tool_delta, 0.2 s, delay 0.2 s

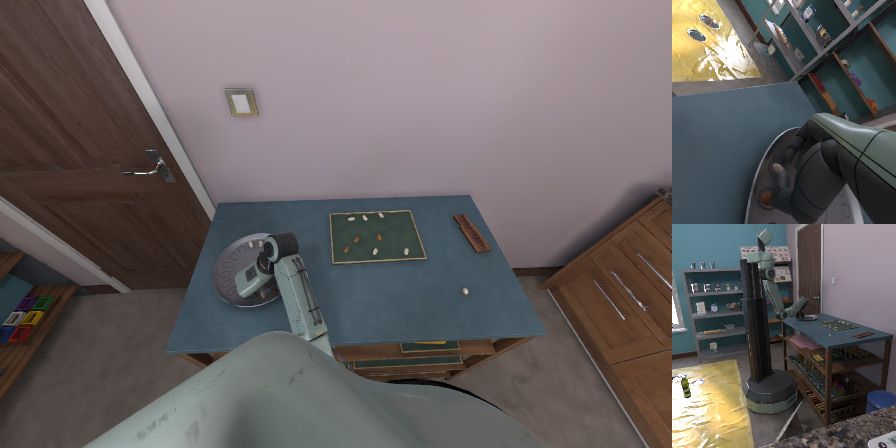R -242 770 360, 2 98 22, -93 10 -36, 6, tips 22 38 129, 24 74 131, 8 52 89, -13 49 80. Base. Camera 1602, 0 76 65, 100 0 0

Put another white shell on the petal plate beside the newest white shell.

R493487464500498501501t500501500i500499500m500500500r500500499 B500500500
